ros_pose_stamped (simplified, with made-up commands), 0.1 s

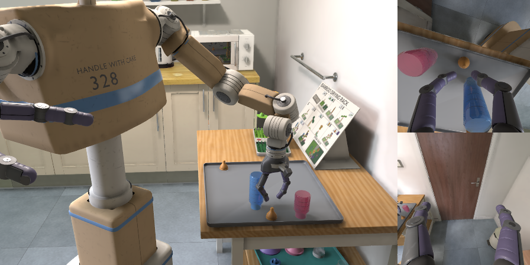R 367 -418 558, 87 40 -29, 42 -91 1, 126, tips 0 -74 146, 0 74 147. L 402 303 87, 0 0 -100, -66 -75 0, 28, tips 0 22 146, 0 -22 147. Base. Camera 682 -650 713, -46 80 -38, 87 49 -2
right_pose: {position: {x: 0.3673, y: -0.4180, z: 0.5579}, orientation: {x: -0.784, y: -0.176, z: -0.581, w: 0.126}}
right_gripper: {position: 0.1261}
right_thumb: {thumb_x: 0.0000, thumb_y: -0.0744, thumb_z: 0.1461}
right_index: {index_x: 0.0000, index_y: 0.0736, index_z: 0.1467}
left_pose: {position: {x: 0.4020, y: 0.3030, z: 0.0874}, orientation: {x: -0.935, y: 0.355, z: 0.002, w: 0.001}}
left_gripper: {position: 0.0277}
left_thumb: {thumb_x: 0.0000, thumb_y: 0.0224, thumb_z: 0.1459}
left_index: {index_x: 0.0000, index_y: -0.0218, index_z: 0.1467}
base: {forward: 0.0000, left: 0.0000, turn_left: 0.000}

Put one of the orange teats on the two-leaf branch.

right_pose: {position: {x: 0.3673, y: -0.4180, z: 0.5579}, orientation: {x: -0.785, y: -0.176, z: -0.581, w: 0.126}}
left_pose: {position: {x: 0.4023, y: 0.3031, z: 0.0690}, orientation: {x: -0.935, y: 0.355, z: 0.002, w: 0.001}}
left_gripper: {position: 0.0274}
left_thumb: {thumb_x: 0.0000, thumb_y: 0.0223, thumb_z: 0.1461}
left_index: {index_x: 0.0000, index_y: -0.0224, index_z: 0.1467}
